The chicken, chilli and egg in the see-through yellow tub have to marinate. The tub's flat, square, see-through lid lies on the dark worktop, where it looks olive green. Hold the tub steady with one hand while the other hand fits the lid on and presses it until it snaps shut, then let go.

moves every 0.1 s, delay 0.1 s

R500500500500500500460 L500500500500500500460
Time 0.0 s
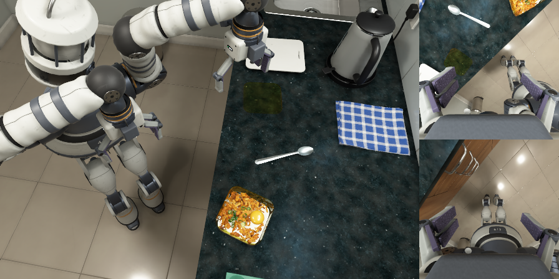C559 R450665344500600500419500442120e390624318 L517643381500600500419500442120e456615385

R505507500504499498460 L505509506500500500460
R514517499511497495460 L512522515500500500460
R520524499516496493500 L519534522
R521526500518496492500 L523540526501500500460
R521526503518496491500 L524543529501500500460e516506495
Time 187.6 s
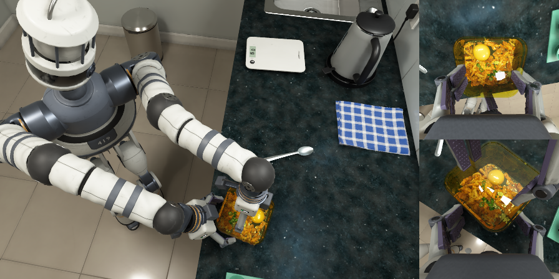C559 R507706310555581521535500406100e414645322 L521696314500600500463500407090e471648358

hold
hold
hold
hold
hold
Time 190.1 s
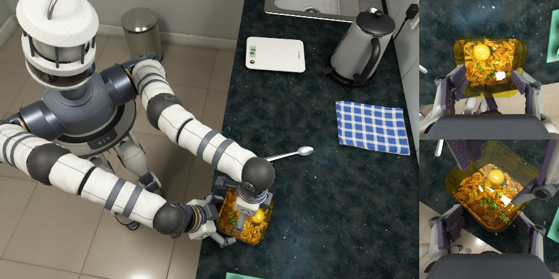C559 R507706310555581521535500406100e414645322 L521696314500600500463500407090e471648358

hold
hold
hold
hold
hold
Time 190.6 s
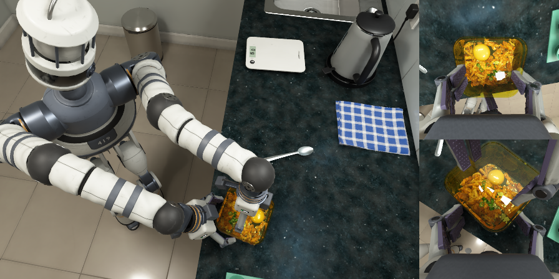C559 R507706310555581521535500406100e414645322 L521696314500600500463500407090e471648358

hold
hold
hold
L500502501
hold
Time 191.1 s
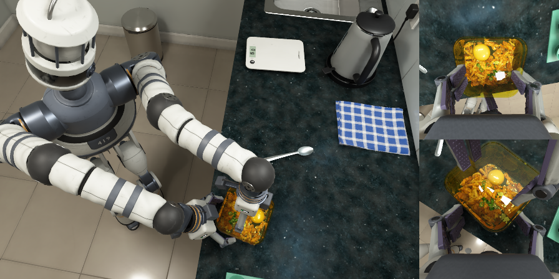C559 R507706310555581521535500406100e414645322 L521696314500600500463500407090e471648358

L501502501
L501501501
hold
hold
hold
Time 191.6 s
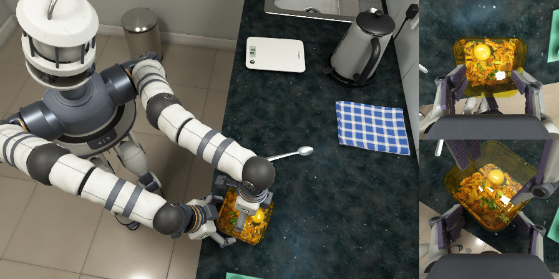C559 R507706310555581521535500407100e414645322 L522696314500600500463500407090e471648358

hold
hold
hold
hold
hold
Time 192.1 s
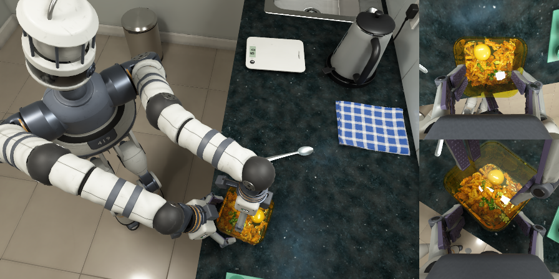C559 R507706310555581521535500407100e414645322 L522696314500600500463500407090e471648358

hold
hold
hold
hold
hold
